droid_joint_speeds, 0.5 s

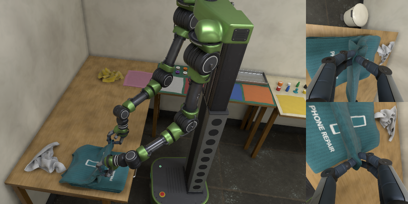R joints -41 20 60 15 -75 53, 518 140 921, 54 4 -84, 79 -34 50, 2, tips 0 -8 142, 12 10 145, -12 11 145. L joints 29 -3 77 81 -38 87, 554 354 921, 52 -9 -85, 83 -16 53, 0, tips 0 5 141, 12 -12 146, -12 -12 145. Torso joints 838. Base. Camera 352 1137 2113, -6 -76 -65, -100 4 5

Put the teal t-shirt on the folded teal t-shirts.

[-0.14, -0.03, -0.11, -0.09, 0.16, 0.13, 1.00, 0.000, 0.000, 0.000, 0.000, 0.000, 0.000, 0.000, 0.000, 0.000, 0.13, -0.05, -0.15, 0.28, -0.13, -0.37, 1.00, 0.000, 0.000, 0.000, 0.000, 0.000, 0.000, 0.000, 0.000, 0.000, 0.000, 0.000, 0.000, 0.000]
